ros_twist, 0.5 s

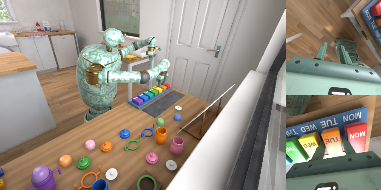R 558 108 843, 0 0 -100, 58 82 0, 51. L 429 338 982, 0 0 -100, -3 -100 0, 39. Base. Camera 519 -1007 1411, -10 85 -51, 99 13 4

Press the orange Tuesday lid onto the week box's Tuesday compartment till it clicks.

right_twist: {linear: {x: 0.001, y: -0.001, z: 0.037}, angular: {x: 0.00, y: 0.00, z: 0.00}}
right_gripper: {position: 0.051}
left_twist: {linear: {x: 0.000, y: 0.000, z: 0.000}, angular: {x: 0.00, y: 0.00, z: 0.00}}
left_gripper: {position: 0.039}
cmd_vel: {linear: {x: 0.000, y: 0.000}, angular: {z: 0.000}}
